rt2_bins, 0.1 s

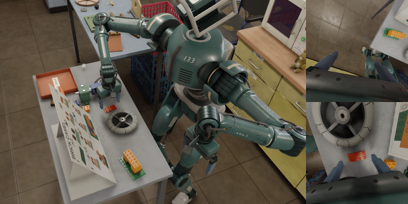R 346 -221 49, 1 0 -100, 100 -3 1, 84. L 322 372 278, 0 0 -100, 0 -100 0, 110. Base. Camera 811 729 1129, -43 -55 -71, -82 57 5

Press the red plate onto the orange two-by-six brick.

0 128 128 128 128 128 128 61 128 128 128 128 128 128 0 128 128 128
